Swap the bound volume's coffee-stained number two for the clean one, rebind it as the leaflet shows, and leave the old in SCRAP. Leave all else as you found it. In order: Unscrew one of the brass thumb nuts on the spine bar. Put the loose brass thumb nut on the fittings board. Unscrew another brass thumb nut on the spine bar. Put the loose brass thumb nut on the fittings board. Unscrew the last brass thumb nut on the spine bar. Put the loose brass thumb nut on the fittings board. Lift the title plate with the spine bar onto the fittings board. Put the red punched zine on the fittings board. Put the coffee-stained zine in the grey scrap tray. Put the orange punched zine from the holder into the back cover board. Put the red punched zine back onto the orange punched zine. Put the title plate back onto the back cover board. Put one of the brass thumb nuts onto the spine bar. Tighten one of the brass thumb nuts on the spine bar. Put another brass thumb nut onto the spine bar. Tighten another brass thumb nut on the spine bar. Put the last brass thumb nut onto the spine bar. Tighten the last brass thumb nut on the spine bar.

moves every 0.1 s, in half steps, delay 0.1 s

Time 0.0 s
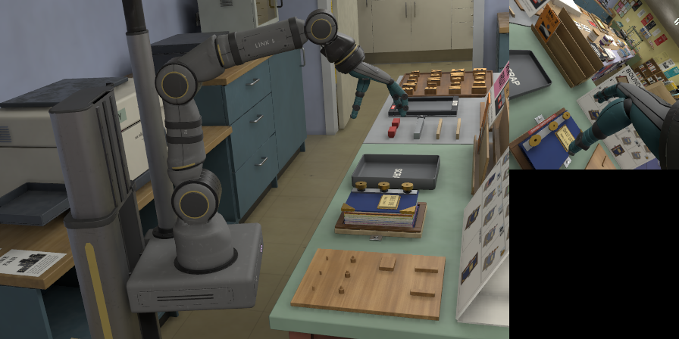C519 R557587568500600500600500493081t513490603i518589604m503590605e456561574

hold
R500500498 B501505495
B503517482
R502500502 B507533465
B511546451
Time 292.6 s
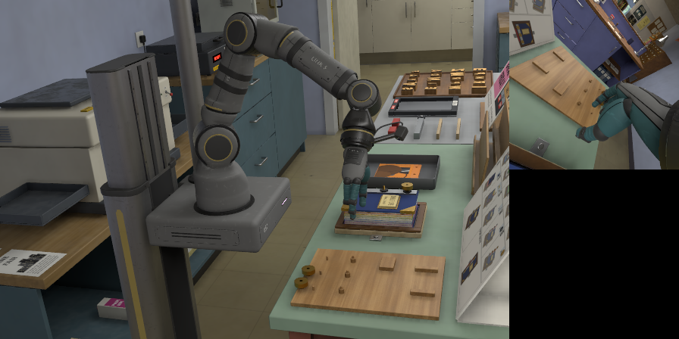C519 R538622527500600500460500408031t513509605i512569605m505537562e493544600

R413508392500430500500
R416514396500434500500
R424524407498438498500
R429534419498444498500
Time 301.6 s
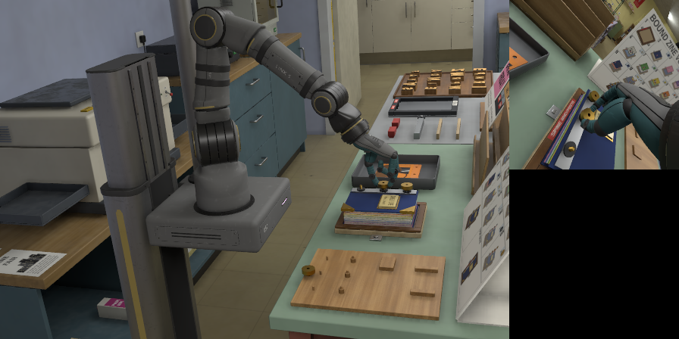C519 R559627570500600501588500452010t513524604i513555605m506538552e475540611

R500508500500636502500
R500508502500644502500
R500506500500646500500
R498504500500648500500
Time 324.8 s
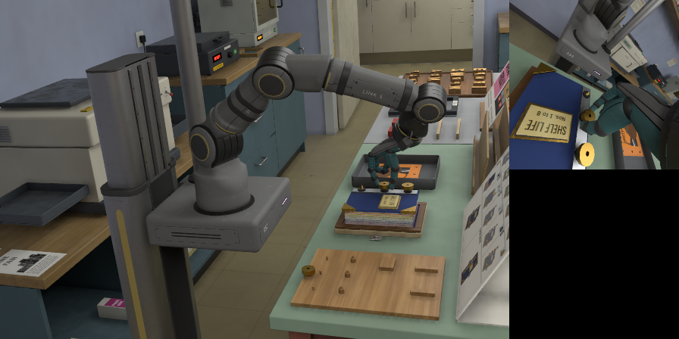C519 R560628570500600500429500571012t513522605i513556605m506537562e507561570

R500498498500522500500t500506499i501495499
R500498498500542500500t501512498i502491497m500500498
R502500498500566500500t501516496i502487495m500500497
R500500500500598500500t502514496
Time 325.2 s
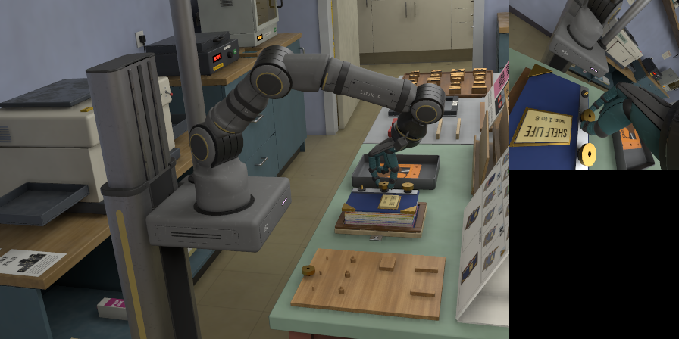C519 R559628570500600500437500578011t512522604i513554606m506537561e505561570

R500498500502626500500t502514496i502486495m500500497
R500498500502644500500i502487496
R500498500502652500500m500500497
R500498498500654500500
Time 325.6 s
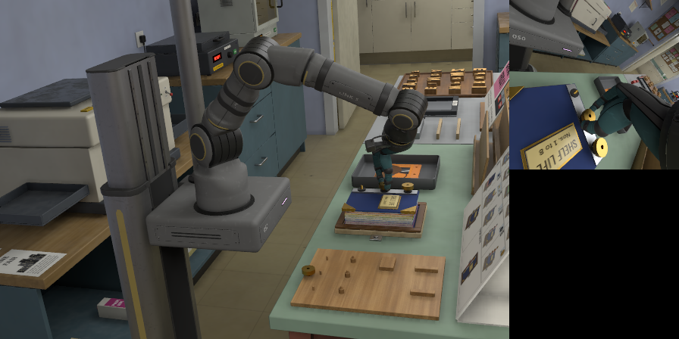C519 R560628570500600500491500600010t512523604i513554605m506537558e497554571

R500498498500656500500
R500500498500656500500t503514496m500500498
R498500498500656498500
R498500498500650498500
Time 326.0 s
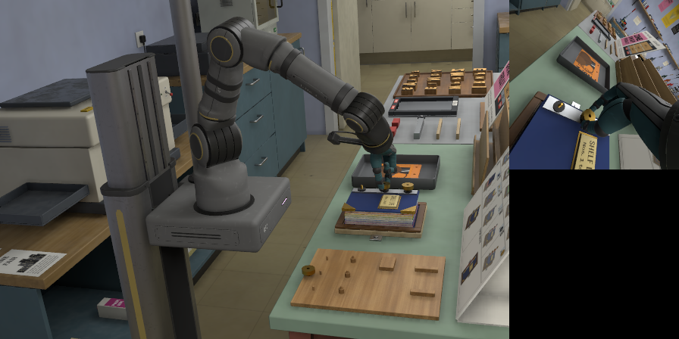C519 R560628570499600500568501573010t512523604i513554605m506537556e484544582

R496500498500642500500m500501498
R496500498500626500500
R498500500500606500500
R500498500498588498500
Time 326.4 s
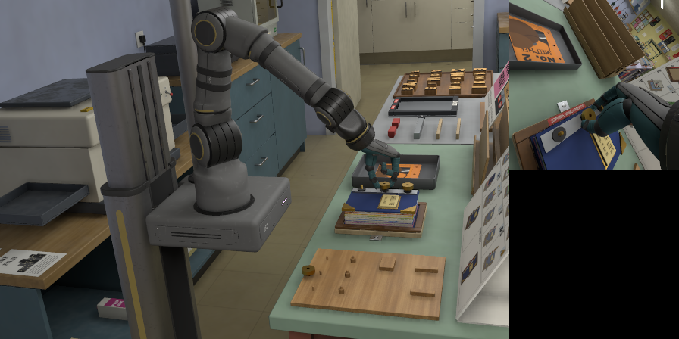C519 R559628570499600501600501504010t513524604i513555605m506538553e476539597

R502498500498578498500e496500546
R504496502498578498500
R504496500498584498500
R504498500498592498500e542520606
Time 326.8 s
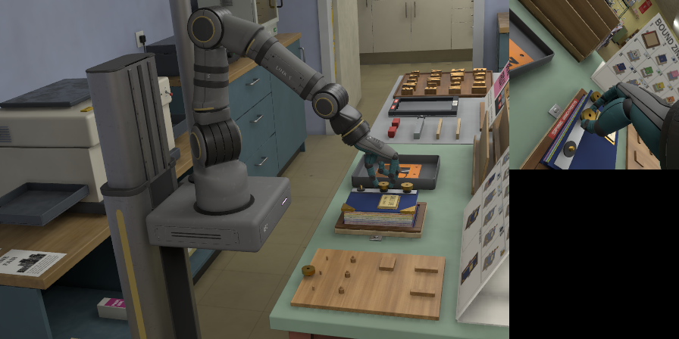C519 R559628570499600501591501459010t513524604i513555605m506538553e474539604

R502498498498604500500
R502500498500622502500
R502502500500638502500
R502504500500650500500
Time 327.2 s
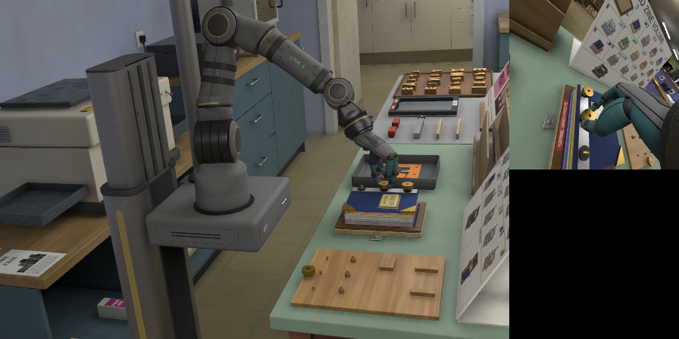C519 R559627570500600500557500418010t513524604i513555605m506538553e481543622

R500504502500654500500
R500504502500654500500
R502502502500654500500
R502500502500654502500
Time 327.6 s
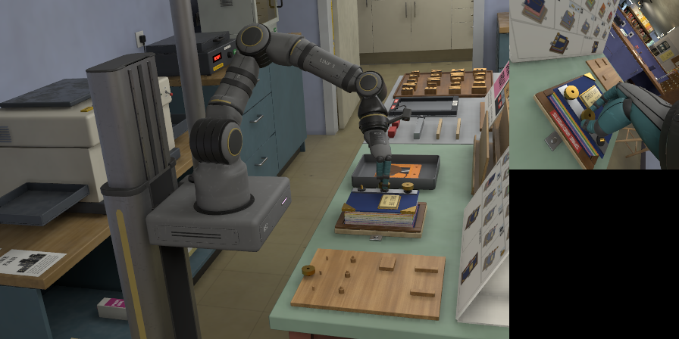C519 R559628570501600500480500402010t513524604i513554605m506538553e499559638

R502500502502644502500e605566438
R500500500502622502500
R500498500502600500500
R500498500502586500500
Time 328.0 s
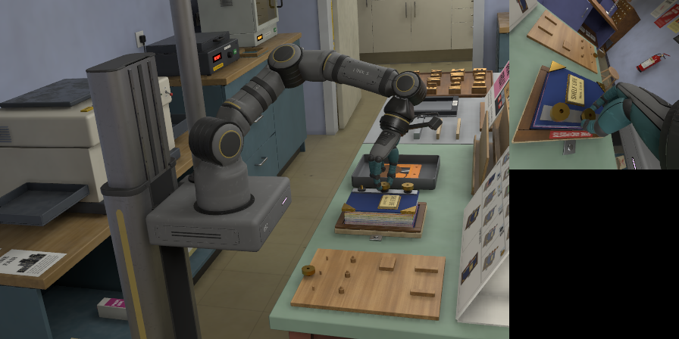C519 R560628570500600500416500445010t513524604i513554605m506538553e516571631

R500498500502570500500
R502498500502546500500
hold
hold
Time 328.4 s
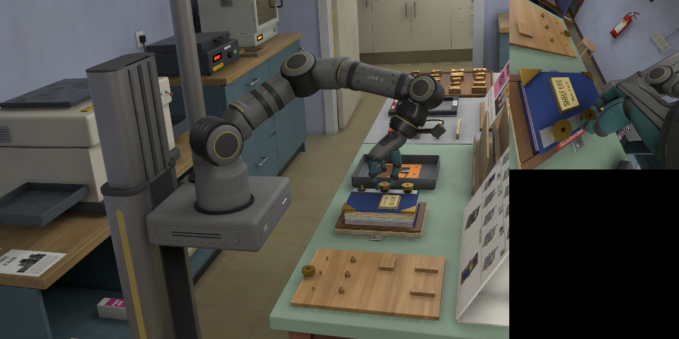C519 R559628570500600500401500483010t513523604i513554605m506538553e522575624

hold
hold
R500500498500500500500
hold
hold
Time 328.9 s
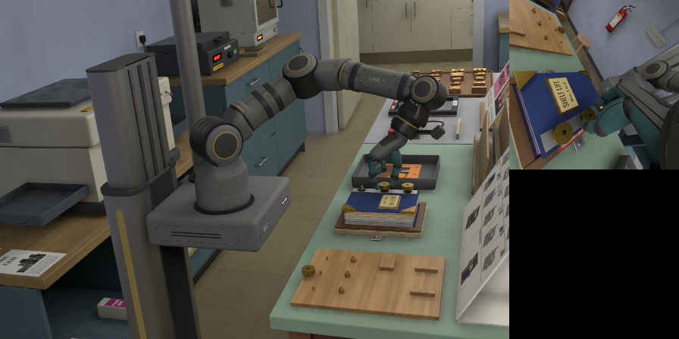C519 R559628570499600500401499488010t513523604i513554605m506538553e523575623

hold
R500498500500482498500t502512497i502488496
R502496502500464498500t501506499i501495499
R502496502502438498500t500499500i500501500
R502496502502416498500
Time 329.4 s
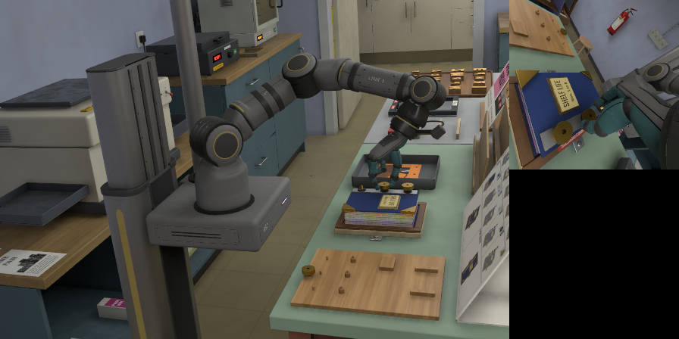C519 R559628570499600500402499482011t513523604i513554605m506538553e522575624

R502496500500390498500t499498500i500502500e433454565
R500496500500372498500t499498500i500502500
R500496500500360500500t499497500i500502500
R500496500500354500500i500502500
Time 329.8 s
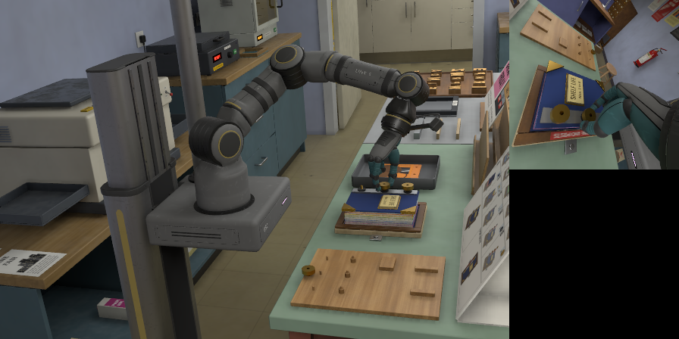C519 R560628570501600500423501436014t513521604i513557605m506538553e514569633

R500496500498354500500m500499502e381412513
R500496502498352500500t500499500m500499505
R500498502498352500500i500501500
R500500502500354500500m499500505
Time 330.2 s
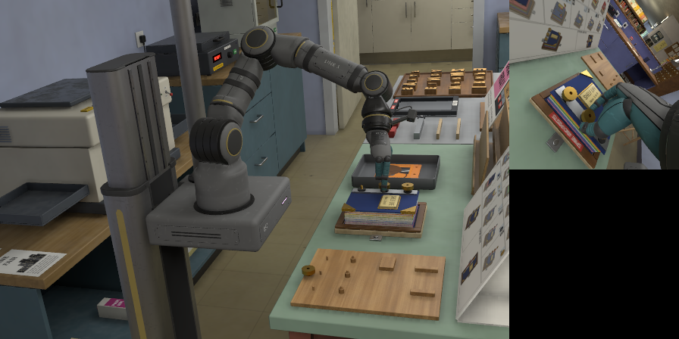C519 R560627570500600500490500401017t513519604i513559605m506537555e497557637

R500500500500358500500m499500505
R500502502500364498500
R500504502500380498500m500500502
R500510500500400500500m500500501
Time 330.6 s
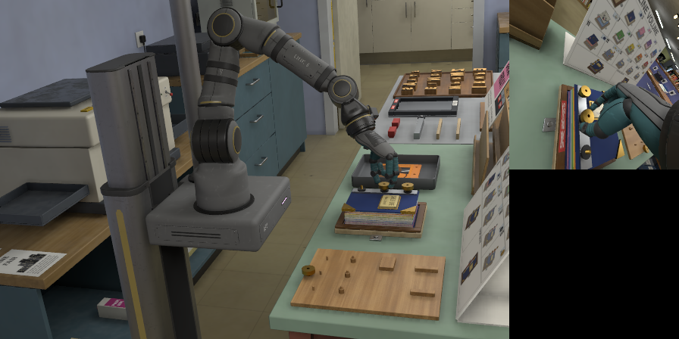C519 R560626570500600500562500422017t513519604i513560605m505537561e480542620

R498512498500416502500m500500501
R498510496500424502500
R500504496500422500500
R502500496500414498500
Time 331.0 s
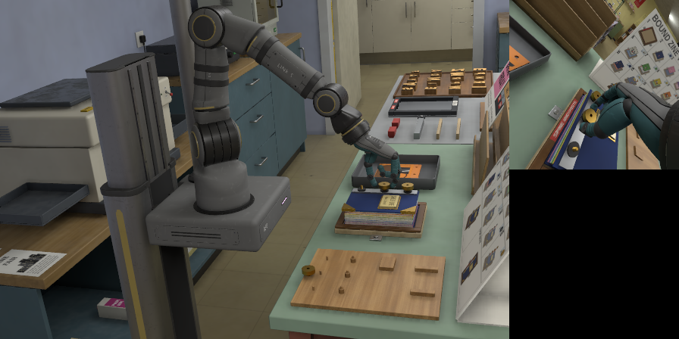C519 R559628571499600501593501462017t513519604i513560605m505537562e474538603

R504498498500408498500
R504496498500394496500
R504496498500378496500
R502498498500366498500e546526402
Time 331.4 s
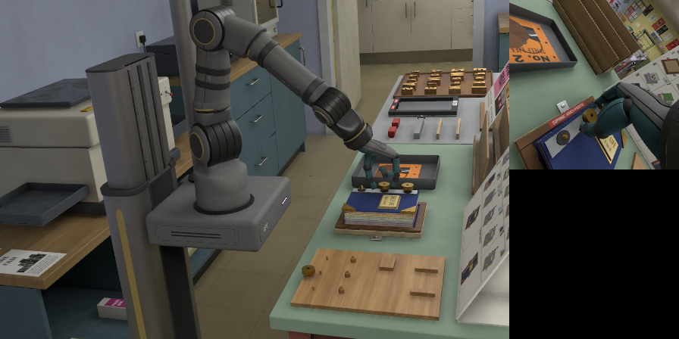C519 R559628570499600500600501509017t513519604i513560605m505537562e476539596

R502498496500358498500
R500500498500356498500
R498500496500354498500
R498500498500354500500
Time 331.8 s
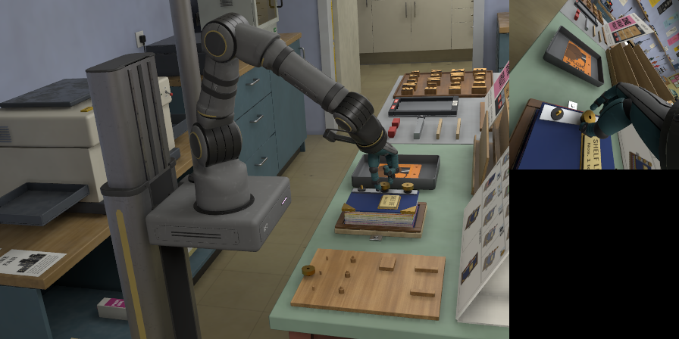C519 R560628570500600500567500574018t513519604i513560605m505537562e484544581

R500500498500356502500
R500500496500356502500
R500502496500356502500
R500500498500368502500
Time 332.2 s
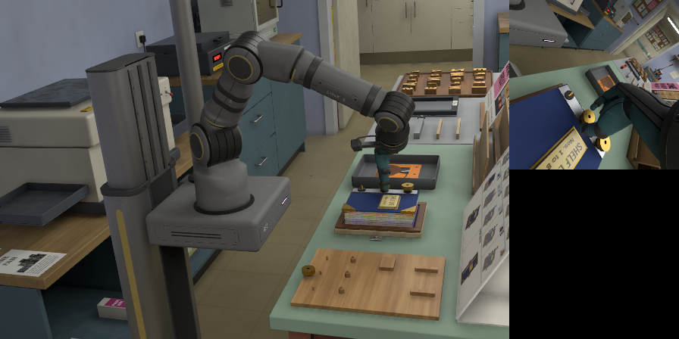C519 R560628570501600500495500600018t513519604i513560605m505537562e495553570

R500500500500384502500
R500498500500418500500
R500498500500452500500
R500498500
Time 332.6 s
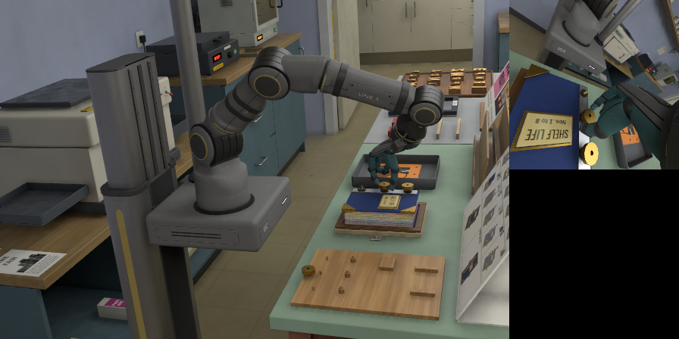C519 R560628570500600501435500576018t513519604i513560605m505537562e505561568

hold
hold
hold
Rt500503500i500496500
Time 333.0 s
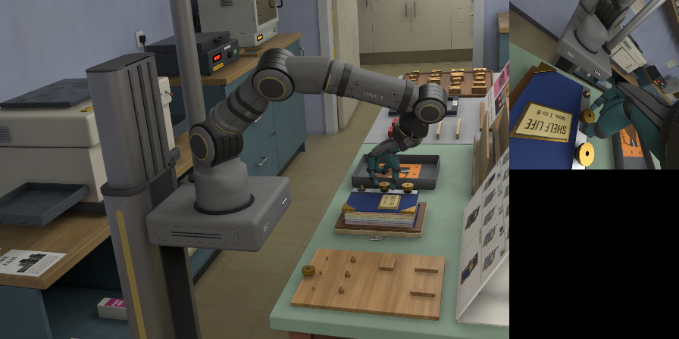C519 R560628570500600501428500570018t513519604i513560605m505537562e506562569

R500500500498502500500t500505500i500495500
R500500498498504500500i500495500
R500500498500508500500t500504500i500494500
R500500498500514500500t501500500i500499500
R500500498500522500500t501505499i501494498
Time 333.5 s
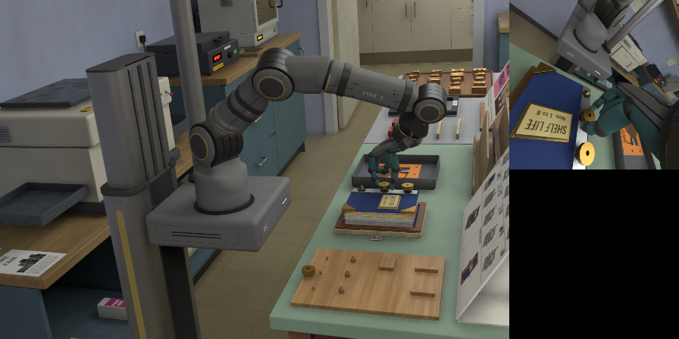C519 R560628570500600500430500571012t512522604i513556606m505537562e506562569

R500500498500542500500t501510497i502489496m500500497
R500500498500566500500t501513496i502486495
R500498498500600500500
R500498498500626500500t502512497i501487496m500500497
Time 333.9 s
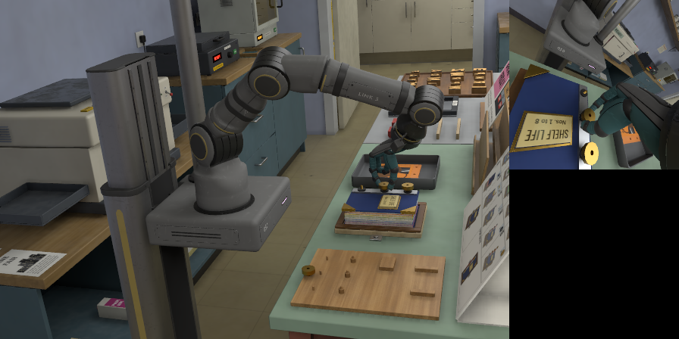C519 R560628570500600500444500583010t512523604i513555605m505537560e504560568

R500498498502644500500
R500498500502652500500m500500497
R500498498502656500500t502513497
R500498498500656500500i502488497m500500498
